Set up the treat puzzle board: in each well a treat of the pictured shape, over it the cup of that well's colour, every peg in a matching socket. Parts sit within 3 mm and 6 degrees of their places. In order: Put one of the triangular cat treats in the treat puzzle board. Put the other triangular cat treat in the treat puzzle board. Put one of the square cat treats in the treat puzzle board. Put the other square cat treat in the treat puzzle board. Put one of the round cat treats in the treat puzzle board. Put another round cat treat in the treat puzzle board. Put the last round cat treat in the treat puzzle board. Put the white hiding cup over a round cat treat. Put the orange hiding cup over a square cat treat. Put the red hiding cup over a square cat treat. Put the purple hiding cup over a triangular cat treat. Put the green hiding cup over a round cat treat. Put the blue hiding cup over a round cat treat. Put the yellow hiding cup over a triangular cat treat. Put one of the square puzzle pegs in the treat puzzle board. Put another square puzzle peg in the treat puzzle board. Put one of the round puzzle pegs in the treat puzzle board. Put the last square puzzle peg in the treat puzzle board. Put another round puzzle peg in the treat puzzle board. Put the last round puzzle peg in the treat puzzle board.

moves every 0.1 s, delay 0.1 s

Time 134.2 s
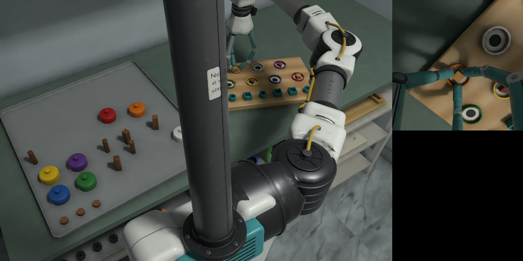C548 R533700504500600500538500408021t500486700i515509700m484509700e581634427

Rt500494500
R499498499t500498500m498501500
R499492498t500500499
R497486495t500499500i502501500m496502500
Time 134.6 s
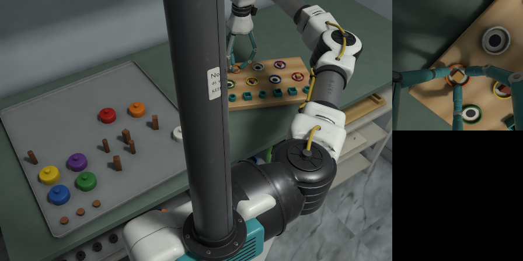C548 R533700504500600500538500408027t500479700i517509699m482510700e580634427

R489477485m499501500
R480472473m500499500
R471472460500499500500m501499500
R464477450500498500500e507493497
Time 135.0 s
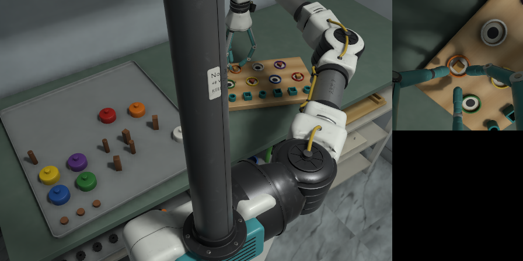C548 R530694499500600500539500408030t500479700i518510700m481511700e582632427

R460483445
R457488442499497500500
R457493441
R456496441499497500500
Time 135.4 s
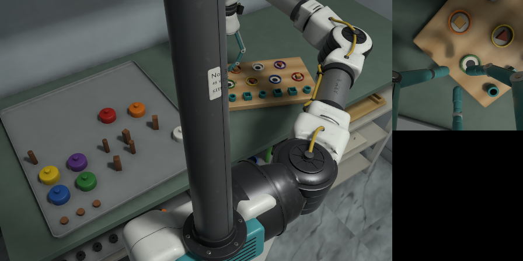C548 R517689483500600501541501409030t500479700i518511700m481511700e584630425

R456498441
R456498440499498500500
R456498440499498500500e487500506
R456498440499497501500e484498507
